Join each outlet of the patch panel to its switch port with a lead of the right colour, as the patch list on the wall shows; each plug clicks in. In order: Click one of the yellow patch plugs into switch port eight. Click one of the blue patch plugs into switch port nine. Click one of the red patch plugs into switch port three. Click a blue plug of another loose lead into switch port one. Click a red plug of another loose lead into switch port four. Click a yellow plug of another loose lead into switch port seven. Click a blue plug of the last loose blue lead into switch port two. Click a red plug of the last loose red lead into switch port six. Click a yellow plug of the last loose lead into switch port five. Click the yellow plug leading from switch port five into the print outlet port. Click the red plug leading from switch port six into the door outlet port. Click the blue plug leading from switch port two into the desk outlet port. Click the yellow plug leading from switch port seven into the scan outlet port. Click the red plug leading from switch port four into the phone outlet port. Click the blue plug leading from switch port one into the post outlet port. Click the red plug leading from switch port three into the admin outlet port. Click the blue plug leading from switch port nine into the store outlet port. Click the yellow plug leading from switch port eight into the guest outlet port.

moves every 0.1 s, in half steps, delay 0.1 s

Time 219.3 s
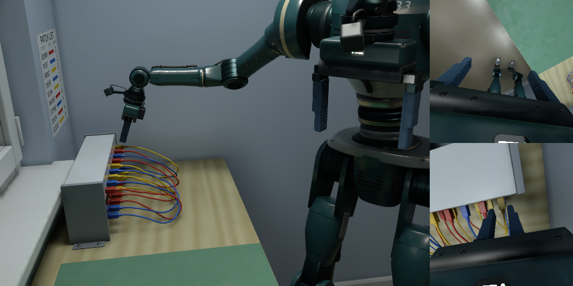C519 R421611596465593495487500599024e516564603 L547548392500600500427500569110e622505396

R596454481500502500500
R598456480
R598456480
R585462481
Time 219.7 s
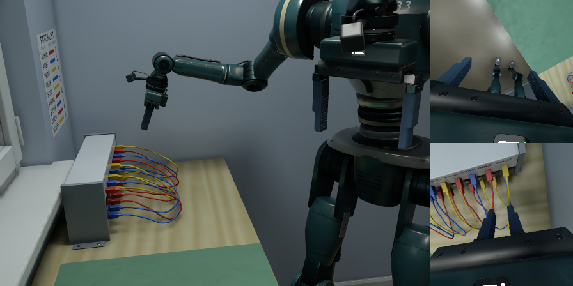C519 R442601592464593496487500599024e534568608 L547548392500600500427500569110e622505396

R564472487
R539484491
R518494496
hold
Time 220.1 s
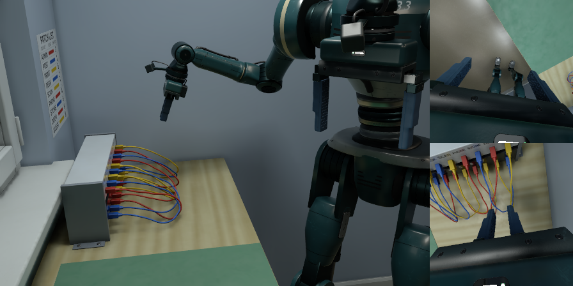C519 R456595589464593496487500599024e544570610 L547548392500600500427500569110e622505396

hold
hold
hold
hold
